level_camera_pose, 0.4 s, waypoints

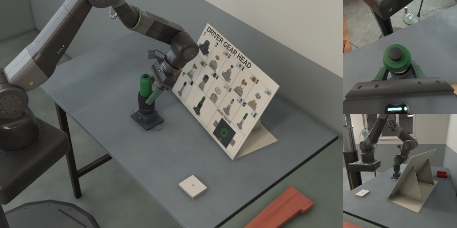R -85 1127 1339, -59 79 -18, -30 -1 95, 57. Base. Camera 2022, 0 67 74, 100 0 0
R479782585441579482470499595057 B500500500

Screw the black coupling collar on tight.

R478782585440578519529500596048
